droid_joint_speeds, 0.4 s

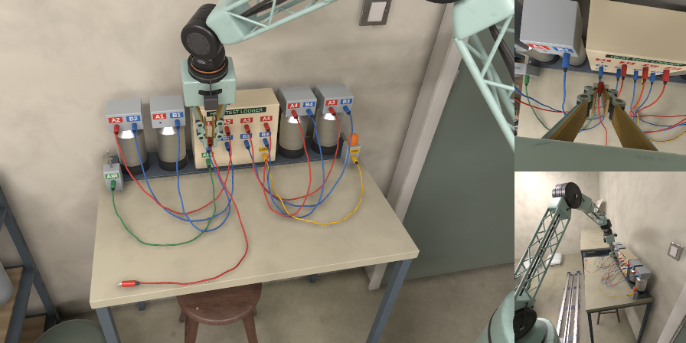R joints 42 37 85 -16 50 60, 658 -655 174, -2 -26 -97, -100 4 1, 12. Torso joints 15. Base. Camera 772 299 847, -20 -75 -63, -97 22 4

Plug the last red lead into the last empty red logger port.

[0.04, 0.05, -0.09, 0.03, 0.03, -0.12, 1.00, 0.000, 0.000, 0.000, 0.000]
